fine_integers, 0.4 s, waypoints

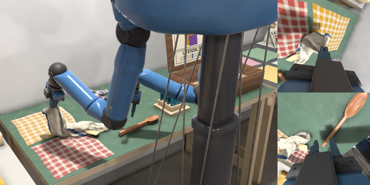R 384 44 902, 19 6 -98, -68 -71 -18, 38. L 549 345 970, 47 0 -88, 88 0 47, 2. Base. Camera -818 840 1678, 74 -53 -42, -59 -81 -1
38382,4398,90183,-27809,11357,-2360,3793,54922,34514,96988,19561,19469,4850,192,0,0,0

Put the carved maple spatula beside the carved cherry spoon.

38898,5987,90298,-28842,7322,-3037,3985,54936,34513,96981,19557,19466,4858,310,5,-30,-2
